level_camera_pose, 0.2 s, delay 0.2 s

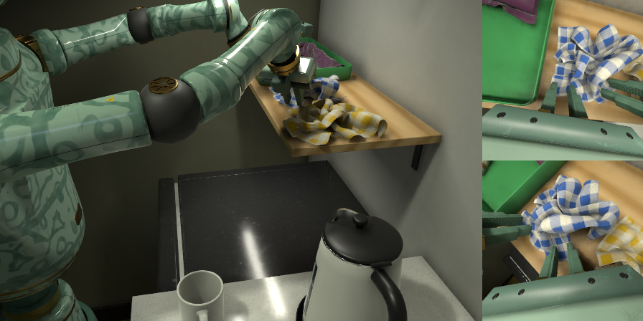R 115 322 868, 25 82 52, 90 0 -44, 18. L 80 318 960, 58 81 6, 12 0 -99, 21. Base. Camera 679, -1 48 87, 100 1 0
R529581467525582552590500456018 L520580490558581506512500401021 B500500500

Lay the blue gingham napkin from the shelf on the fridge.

R529581467525582552590500456021 L520580490558581507512500401021
